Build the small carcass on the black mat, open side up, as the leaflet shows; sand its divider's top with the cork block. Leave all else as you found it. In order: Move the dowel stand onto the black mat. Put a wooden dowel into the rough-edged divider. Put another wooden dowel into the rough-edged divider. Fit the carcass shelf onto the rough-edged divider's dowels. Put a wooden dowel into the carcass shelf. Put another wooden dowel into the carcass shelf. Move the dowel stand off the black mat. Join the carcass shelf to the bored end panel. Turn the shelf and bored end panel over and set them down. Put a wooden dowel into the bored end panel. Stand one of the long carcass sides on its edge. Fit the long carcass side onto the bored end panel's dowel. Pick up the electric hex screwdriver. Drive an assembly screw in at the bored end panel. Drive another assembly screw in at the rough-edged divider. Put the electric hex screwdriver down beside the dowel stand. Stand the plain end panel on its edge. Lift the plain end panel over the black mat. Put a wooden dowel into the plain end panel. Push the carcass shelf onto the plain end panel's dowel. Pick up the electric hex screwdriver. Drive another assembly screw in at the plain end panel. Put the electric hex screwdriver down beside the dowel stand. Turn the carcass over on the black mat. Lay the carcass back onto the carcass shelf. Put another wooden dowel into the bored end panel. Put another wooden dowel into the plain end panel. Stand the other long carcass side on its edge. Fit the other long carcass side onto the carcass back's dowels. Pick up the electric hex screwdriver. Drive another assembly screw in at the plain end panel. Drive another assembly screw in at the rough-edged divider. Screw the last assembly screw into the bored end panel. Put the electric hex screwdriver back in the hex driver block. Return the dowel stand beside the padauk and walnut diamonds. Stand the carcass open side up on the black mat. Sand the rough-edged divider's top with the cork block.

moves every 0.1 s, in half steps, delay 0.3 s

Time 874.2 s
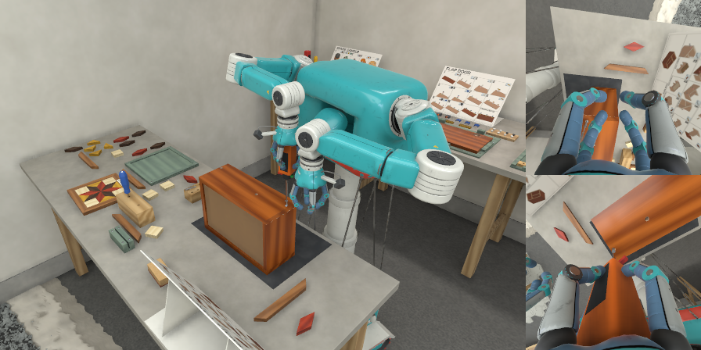C531 R515638500500600500554500584035t500477622i524500622m500525623r476500622e479584563 L528652463500600500508500400029t500522623i521500623m500479623r479500623e589604424

R502516501500504500500
hold
R500514500
R500516500
hold
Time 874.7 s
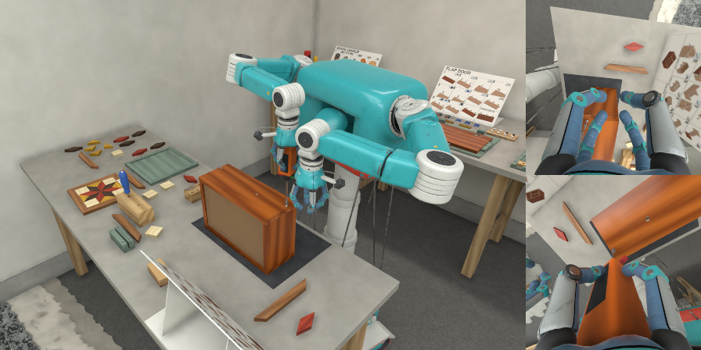C531 R515639500500600500553500585035t500477622i524500622m500525623r476500622e479585562 L528652463500600500508500400029t500522623i521500623m500479623r479500623e589604424

hold
R500516500
R502516501
hold
R500516500
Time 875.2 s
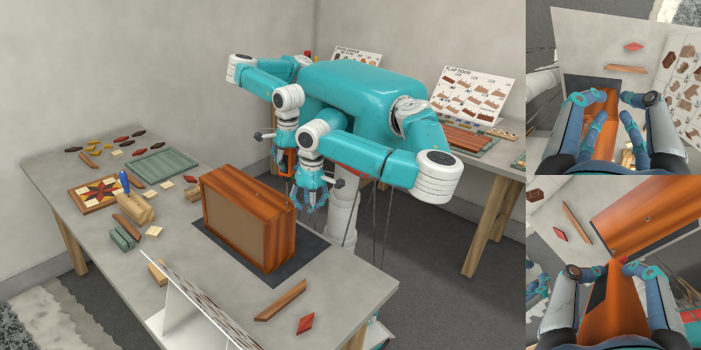C531 R515640500500600500553500585035t500477622i524500622m500525623r476500622e479585562 L528652463500600500508500400029t500522623i521500623m500479623r479500623e589604424

hold
hold
hold
hold
hold
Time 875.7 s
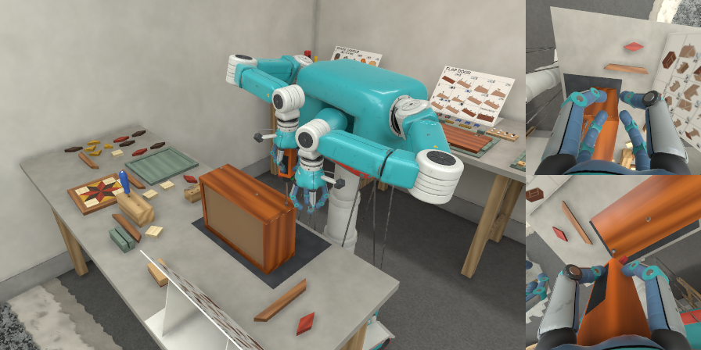C531 R515640500500600500553500585035t500477622i524500622m500525623r476500622e479586562 L528652463500600500508500400029t500522623i521500623m500479623r479500623e589604424

hold
hold
R502510501
R502512501
R502514501
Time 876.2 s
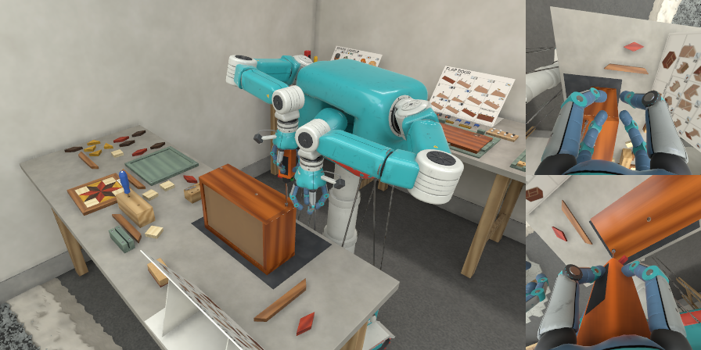C531 R515641500500600500552500585035t500477622i524500622m500525623r476500622e479586562 L528652463500600500508500400029t500522623i521500623m500479623r479500623e589604424

R500516500
R500516500
hold
R500516500
hold
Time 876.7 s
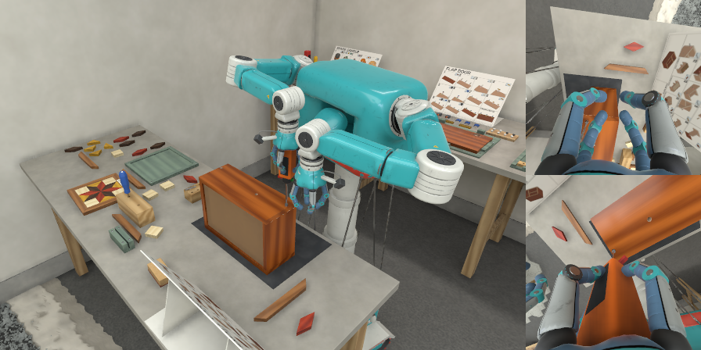C531 R515641500500600500552500585035t500477622i524500622m500525623r476500622e479586562 L528652463500600500508500400029t500522623i521500623m500479623r479500623e589604424

R502516501
R502516501
R500516500
R500516500
hold
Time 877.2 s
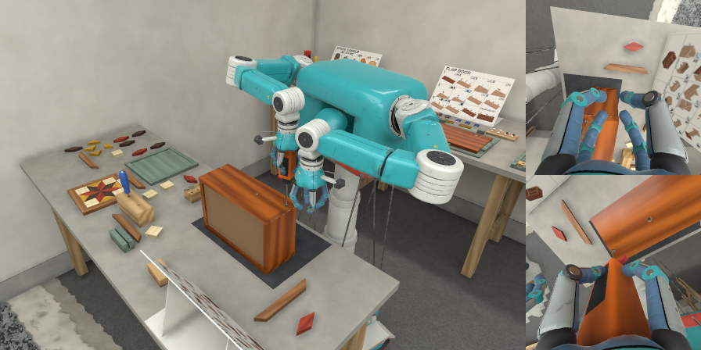C531 R515642500500600500552500585035t500477622i524500622m500525623r476500622e479587562 L528652463500600500508500400029t500522623i521500623m500479623r479500623e589604424

R500516500
hold
R500516500
hold
R502516501
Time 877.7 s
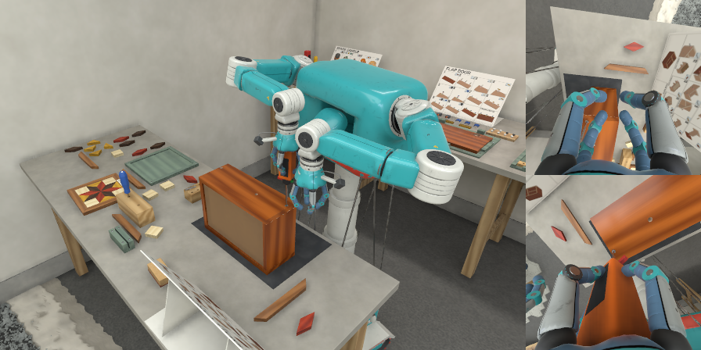C531 R515643500500600500552500586035t500477622i524500622m500525623r476500622e479587562 L528652463500600500508500400029t500522623i521500623m500479623r479500623e589604424

R502516501
R500516500
hold
R500518500
hold
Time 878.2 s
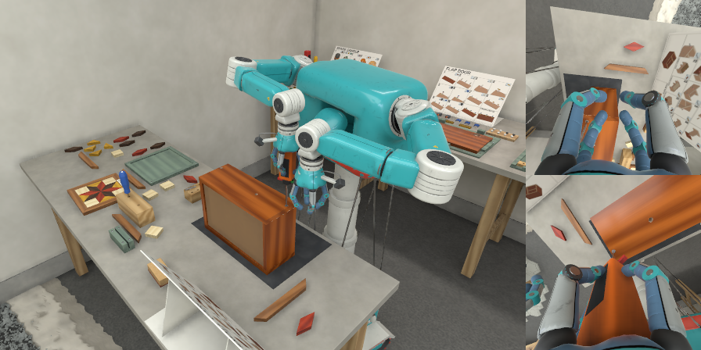C531 R515643500500600500550500586035t500477622i524500622m500525623r476500622e479587562 L528652463500600500508500400029t500522623i521500623m500479623r479500623e589604424

hold
R500516500
hold
hold
hold
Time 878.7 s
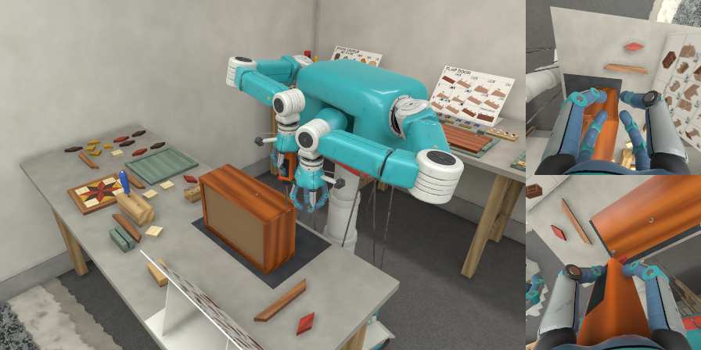C531 R515643500500600500550500587035t500477622i524500622m500525623r476500622e479587562 L528652463500600500508500400029t500522623i521500623m500479623r479500623e589604424

R500518500
hold
hold
hold
R500516500
hold
